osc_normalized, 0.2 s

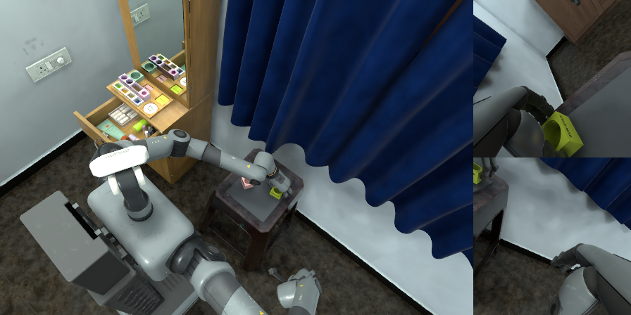R 339 -469 131, 0 0 -100, 97 -25 0, 96, tips 17 -13 122, 29 106 123, 6 107 125, -18 107 121. L 600 -174 106, 21 4 -98, -20 98 -1, 47, tips 17 -14 124, 26 -78 125, 6 -78 125, -13 -41 60. Base. Camera -47 -330 1365, 43 28 -86, 68 -72 11

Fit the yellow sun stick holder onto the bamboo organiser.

[0.000, 0.000, 0.000, 0.000, 0.000, 0.000, -1.00, 0.000, 0.000, 0.000, 0.000, 0.000, 0.000, 0.000, 0.000, 0.000, 0.000, 0.000, 0.000, -0.114, 0.126, 0.110, 0.000, 0.000, 0.000, 0.32, 0.000, 0.000, 0.000, 0.000, 0.000, 0.000, 0.000, 0.000, 0.000, 0.000, -0.006, -0.009, 0.000, 0.000, 0.000]
